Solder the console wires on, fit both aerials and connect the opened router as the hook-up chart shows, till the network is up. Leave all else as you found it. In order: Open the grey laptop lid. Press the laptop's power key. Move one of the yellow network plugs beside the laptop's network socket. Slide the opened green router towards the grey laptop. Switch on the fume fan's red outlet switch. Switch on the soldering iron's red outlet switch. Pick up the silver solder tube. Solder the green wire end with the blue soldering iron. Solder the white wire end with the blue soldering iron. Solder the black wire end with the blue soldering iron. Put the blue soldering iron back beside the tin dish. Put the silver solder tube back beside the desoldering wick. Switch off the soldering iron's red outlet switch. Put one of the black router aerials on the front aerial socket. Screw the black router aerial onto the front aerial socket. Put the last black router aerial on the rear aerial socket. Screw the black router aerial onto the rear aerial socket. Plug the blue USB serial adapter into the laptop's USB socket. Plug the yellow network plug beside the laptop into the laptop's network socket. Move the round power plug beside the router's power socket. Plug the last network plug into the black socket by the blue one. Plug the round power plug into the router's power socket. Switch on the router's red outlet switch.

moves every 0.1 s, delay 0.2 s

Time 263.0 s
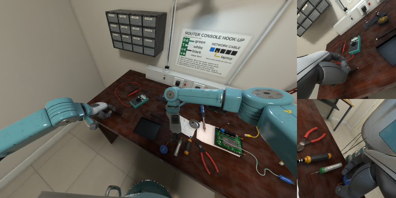C547 R534633308500600500490500401028t515525625i521568626m504569625e584561293 L446613317500600500477500403000t533422595i529390621m505460564e379579255 E503547

R494503515500530500500
R495502513501526500500e510501496
R495502510501520500500e508499497
R497501506500513501500e506500498
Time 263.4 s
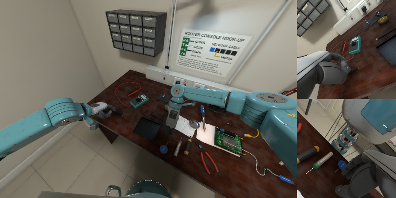C547 R531634314500600499448500414028t515525625i521568626m504569625e588563291 L446614317500600500477500403000t533422595i529390621m505460564e380580255 E503547

R499501503500506501500
R500500501
hold
hold
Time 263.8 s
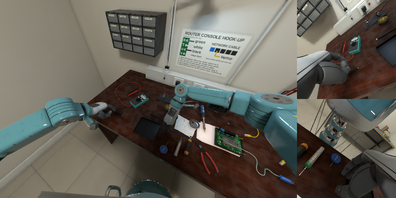C547 R530635317500600500435500424028t515525625i521568626m504569625e589563291 L446614317500600500477500403000t533422595i529390621m505460564e379580255 E503547

hold
hold
hold
hold
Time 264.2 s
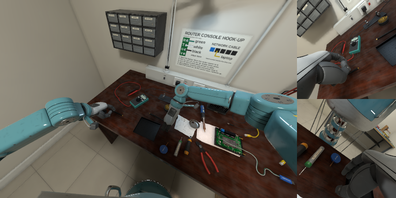C547 R530634317500600500435500424028t515525625i521568626m504569625e589563291 L446614317500600500477500403000t533422595i529390621m505460564e379579255 E503547

hold
hold
hold
hold
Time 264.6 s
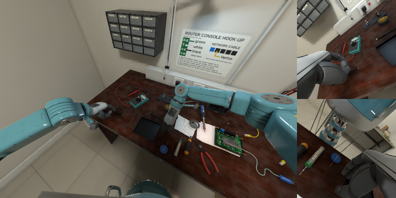C547 R530634317500600500435500424028t515525625i521568626m504569625e589563291 L446614317500600500477500403000t533422595i529390621m505460564e379579255 E503547

hold
hold
hold
hold
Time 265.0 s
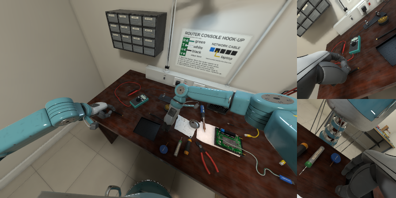C547 R530634317500600500435500424028t515525625i521568626m504569625e589563291 L446614317500600500477500403000t533422595i529390621m505460564e379580255 E503547

hold
hold
hold
hold
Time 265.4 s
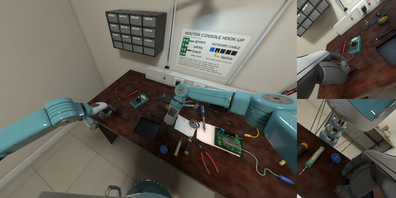C547 R530634317500600500435500424028t515525625i521568626m504569625e589563291 L446614317500600500477500403000t533422595i529390621m505460564e379580255 E503547

hold
hold
hold
hold
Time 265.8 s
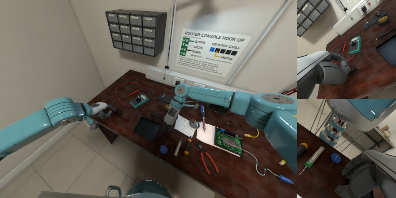C547 R530634317500600500435500424028t515525625i521568626m504569625e589563291 L446614317500600500477500403000t533422595i529390621m505460564e379580255 E503547

hold
hold
hold
hold
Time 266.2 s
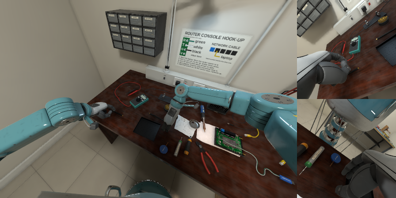C547 R530634317500600500435500424028t515525625i521568626m504569625e589563291 L446614317500600500477500403000t533422595i529390621m505460564e379580255 E503547

hold
hold
hold
hold
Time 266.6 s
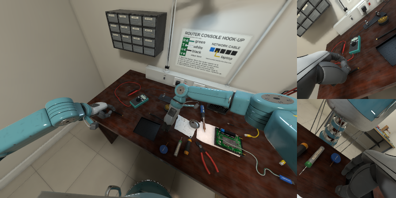C547 R530634317500600500435500424028t515525625i521568626m504569625e589563291 L446614317500600500477500403000t533422595i529390621m505460564e379580255 E503547

hold
hold
hold
hold
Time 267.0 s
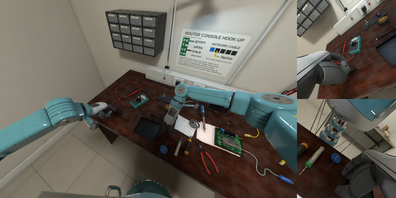C547 R530634317500600500435500424028t515525625i521568626m504569625e589563291 L446614317500600500477500403000t533422595i529390621m505460564e379580255 E503547

hold
hold
hold
hold
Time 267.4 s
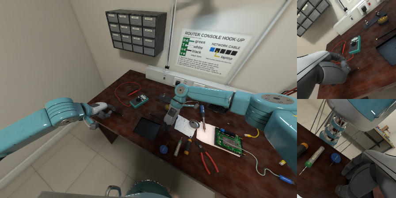C547 R530634317500600500435500424028t515525625i521568626m504569625e589563291 L446614317500600500477500403000t533422595i529390621m505460564e379580255 E503547

hold
hold
hold
hold
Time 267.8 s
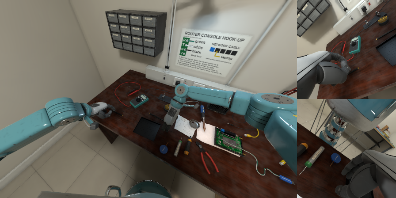C547 R530634317500600500435500424028t515525625i521568626m504569625e589563291 L446614317500600500477500403000t533422595i529390621m505460564e379580255 E503547

hold
hold
hold
hold
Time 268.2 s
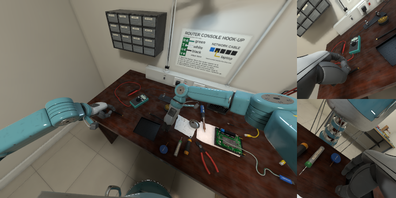C547 R530634317500600500435500424028t515525625i521568626m504569625e589563291 L446614317500600500477500403000t533422595i529390621m505460564e379580255 E503547

hold
hold
hold
hold
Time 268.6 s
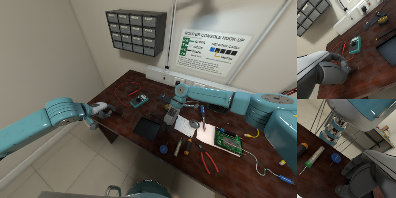C547 R530634317500600500435500424028t515525625i521568626m504569625e589563291 L446614317500600500477500403000t533422595i529390621m505460564e379580255 E503547

Ri500501500
Rt500494501i499509501m500493496
Rt499481502i497522502m501479481
Rt500470500i495530500m501477465
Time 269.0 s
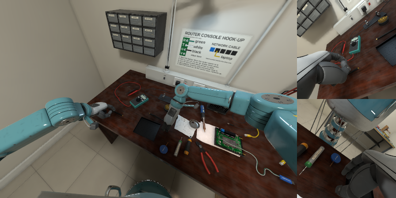C547 R530634317500600500435500424029t515525625i521569626m504569625e589563291 L446614317500600500477500403000t533422595i529390621m505460564e379580255 E503547

Rt500469497i495528496m501484460
Ri498517496m501494472
Ri498508497m501498486
Ri499503499m501498493
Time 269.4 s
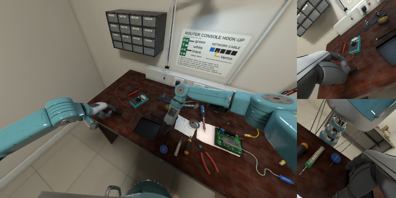C547 R530634317500600500435500424063t515494625i516601625m505544586e589563291 L446614317500600500477500403000t533422595i529390621m505460564e379580255 E503547

Rm500500495
hold
Rt500505501i500495501
Rt500511501i500487502
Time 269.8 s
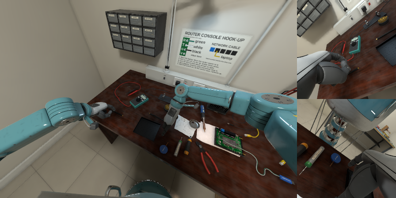C547 R530634317500600500435500424071t515488623i515606623m506543575e589563291 L446614317500600500477500403000t533422595i529390621m505460564e379580255 E503547

Rt500515501i500483498
Rt500513497i500485494
Rt500512491i500488487
Rt501513483i501489485
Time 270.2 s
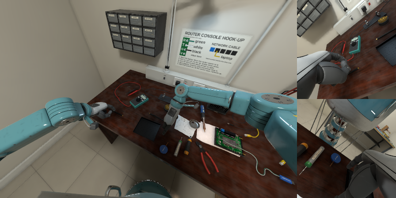C547 R530634317500600500435500424051t515500624i515590624m506544575e589563291 L446614317500600500477500403000t533422595i529390621m505460564e379580255 E503547

Ri501490489
Rt501510490i502490495
Rt501511496i501491499
Rt501511499i501495500
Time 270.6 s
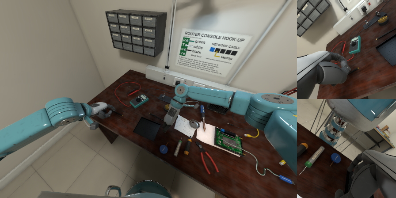C547 R530634317500600500435500424029t516515609i516576608m506544575e589563291 L446614317500600500477500403000t533422595i529390621m505460564e379580255 E503547

Rt500508500i500495500
Rt499499499i500496498m500500499
Rt499493500i500499500m500500499
Rt500498500i500499500m501500500
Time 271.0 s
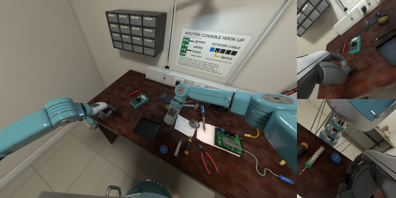C547 R530634317500600500435500424014t517526607i517568608m506544575e589563291 L446614317500600500477500403000t533422595i529390621m505460564e379580255 E503547

Rt501503500m500500501
Rt501504500
Rt501504500i500499500
Rt501508497i502491496m500500498
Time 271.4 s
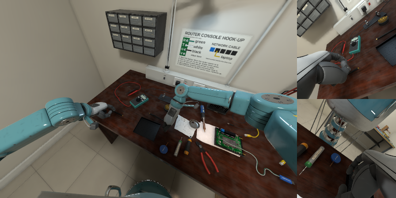C547 R530634317500600500435500424015t517525607i517567608m506543574e589563291 L446614317500600500477500403000t533422595i529390621m505460564e379580255 E503547

Rt500502500i500499500m500500499
Rt500499500i500502500m500501500
Rt500498501i499505502m500500501
hold
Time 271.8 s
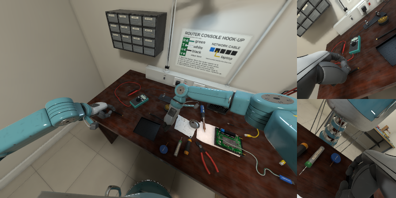C547 R530634317500600500435500424008t518530606i518563606m506543573e589563291 L446614317500600500477500403000t533422595i529390621m505460564e379580255 E503547

hold
hold
B501502501
B505509505
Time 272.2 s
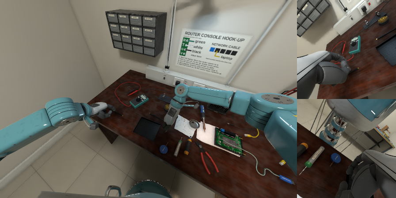C547 R530634317500600500435500424011t518528606i518566608m506544574e589563291 L446614317500600500477500403000t533422595i529390621m505460564e379580255 E503547

B511519511
B517530517
B522539521
B526546525
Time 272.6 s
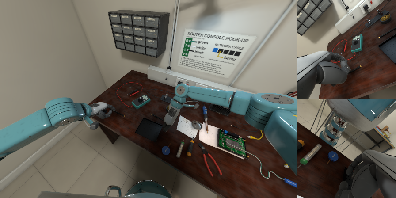C548 R522631318499600500435500424011t518528606i518566608m506543574e578560294 L438610319500600500476500403000t533422595i529390621m505460564e368577258 E503547

B529551528
B530554530
B530555530
B529554529
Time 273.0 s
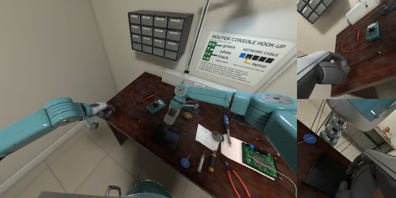C547 R521630324500600500438500422011t518528606i518566608m506543574e577558303 L438609322500600500480500402000t533422595i529390621m505460564e369575258 E503547

B527549527
B524543524
R501500499 B520535520
B515526515
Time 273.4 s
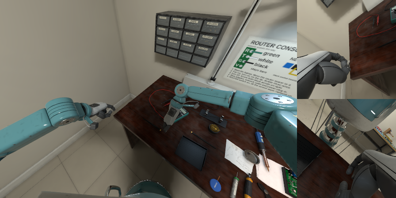C547 R522633323500600500437500422011t518528606i518566608m506543574e580561300 L439612321500600500479500402000t533422595i529390621m505460564e371578258 E503547

B509516509
hold
hold
hold
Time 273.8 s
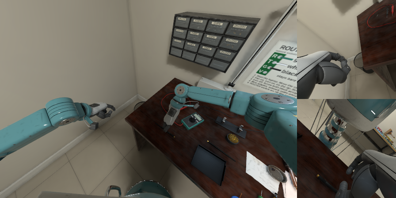C547 R526629319500600500436500423011t518528606i518566608m506543574e586557294 L442608319500600500478500403000t533422595i529390621m505460564e376574257 E503547

hold
hold
hold
hold
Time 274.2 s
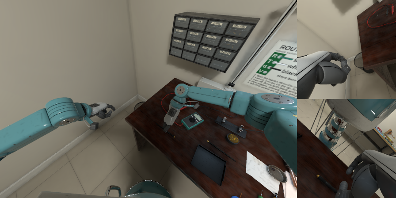C547 R526629319500600500435500424011t518528606i518566608m506543574e586557293 L443608319500600500477500403000t533422595i529390621m505460564e376574257 E503547

hold
hold
hold
hold
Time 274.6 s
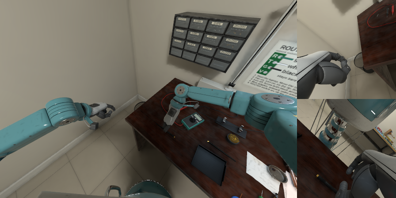C547 R527629319500600500435500424011t518528606i518566608m506543574e586557293 L443608319500600500477500403000t533422595i529390621m505460564e376574257 E503547

hold
hold
hold
hold
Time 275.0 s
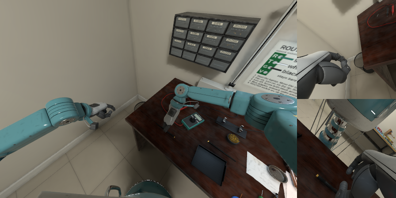C547 R527629319500600500435500424011t518528606i518566608m506543574e586557293 L443608319500600500477500403000t533422595i529390621m505460564e376574257 E503547

hold
hold
hold
hold
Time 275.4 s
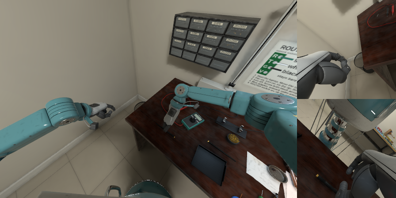C547 R527629319500600500435500424011t518528606i518566608m506543574e586557293 L443608319500600500477500403000t533422595i529390621m505460564e376574257 E503547

hold
hold
hold
hold
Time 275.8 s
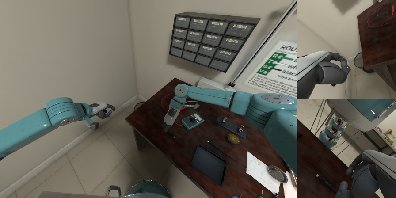C547 R527629319500600500435500424011t518528606i518566608m506543574e586557293 L443608319500600500477500403000t533422595i529390621m505460564e376574257 E503547

hold
hold
hold
hold
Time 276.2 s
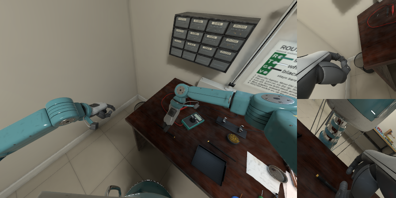C547 R527629319500600500435500424011t518528606i518566608m506543574e586557293 L443608319500600500477500403000t533422595i529390621m505460564e376574257 E503547

hold
hold
hold
hold
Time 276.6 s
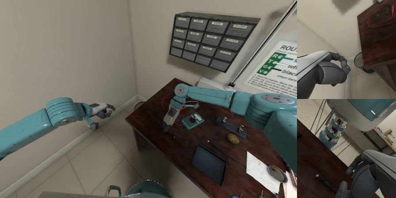C547 R527629319500600500435500424011t518528606i518566608m506543574e586557293 L443608319500600500477500403000t533422595i529390621m505460564e376574257 E503547

hold
hold
hold
hold
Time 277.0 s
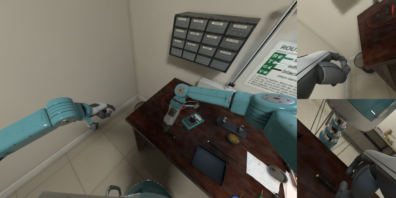C547 R527629319500600500435500424011t518528606i518566608m506543574e586557293 L443608319500600500477500403000t533422595i529390621m505460564e376574257 E503547

hold
hold
hold
hold
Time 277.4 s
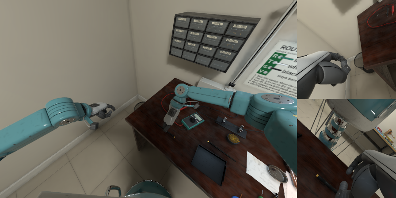C547 R527629319500600500435500424011t518528606i518566608m506543574e586557293 L443608319500600500477500403000t533422595i529390621m505460564e376574257 E503547

hold
hold
hold
hold
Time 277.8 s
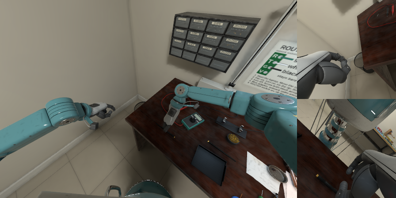C547 R527629319500600500435500424011t518528606i518566608m506543574e586557293 L443608319500600500477500403000t533422595i529390621m505460564e376574257 E503547

hold
hold
hold
hold
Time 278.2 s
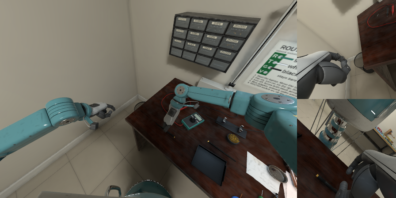C547 R527629319500600500435500424011t518528606i518566608m506543574e586557293 L443608319500600500477500403000t533422595i529390621m505460564e376574257 E503547

hold
hold
hold
hold
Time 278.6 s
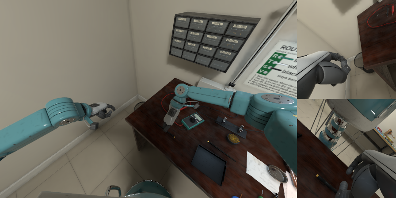C547 R527629319500600500435500424011t518528606i518566608m506543574e586557293 L443608319500600500477500403000t533422595i529390621m505460564e376574257 E503547

hold
hold
R499508501
R499516502
